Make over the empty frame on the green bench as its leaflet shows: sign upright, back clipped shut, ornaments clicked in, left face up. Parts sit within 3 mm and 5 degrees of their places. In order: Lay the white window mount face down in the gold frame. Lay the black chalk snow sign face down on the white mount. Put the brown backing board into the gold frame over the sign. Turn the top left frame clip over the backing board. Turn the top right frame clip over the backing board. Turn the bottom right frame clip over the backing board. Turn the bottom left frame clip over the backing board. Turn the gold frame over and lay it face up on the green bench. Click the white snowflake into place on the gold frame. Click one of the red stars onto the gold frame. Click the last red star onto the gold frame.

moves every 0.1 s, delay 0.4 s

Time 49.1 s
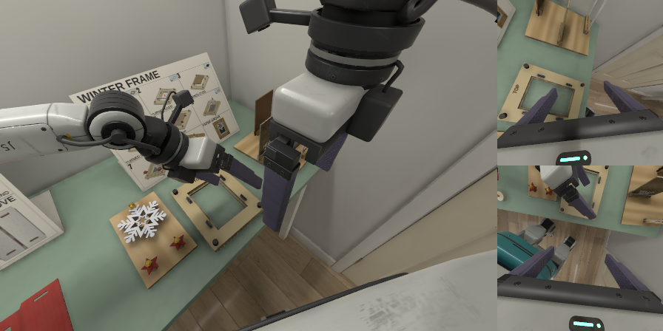C550 R524560289500600500572500569128e595512304 L499592319555581519580457457117e395529273 E487549

hold
hold
hold
R502502507502504500460 L498501499
R505505516505509499460 L496501498
R509509528509517499460 L496501498
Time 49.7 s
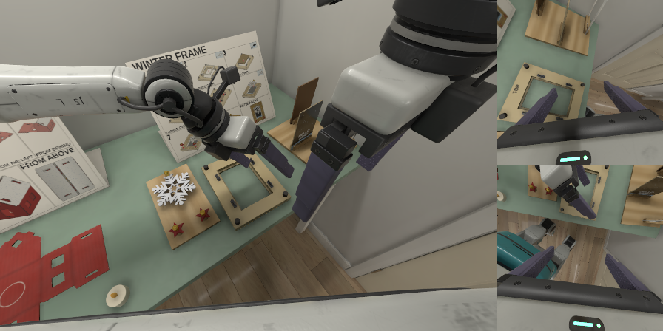C552 R532559285500600500582500557128e605511289 L512591319557581511572457446117e402528290 E496552

R513512538513524499460 L497501498
R518514546516528498460 L498501498
R521514550518530498460
R524513552518532498460
R526512552518533498460e500497499
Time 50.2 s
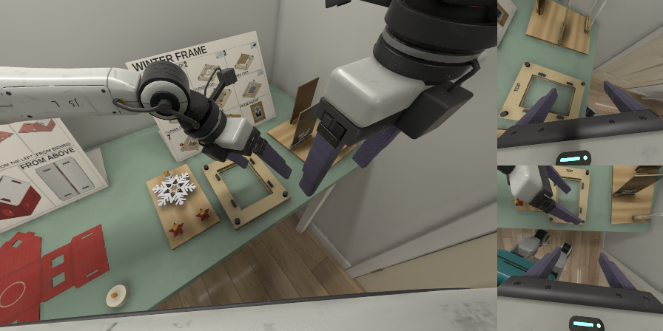C552 R535562295502599510591494540088e607512288 L511591318557581511572457446117e401529289 E496552

R528510552519532498472e497491499
R530507551519532497500e494497504
R532507550519532497500e491503508
R533507549518531498500e488499508
R531507543516527498500e489496507 L500500500
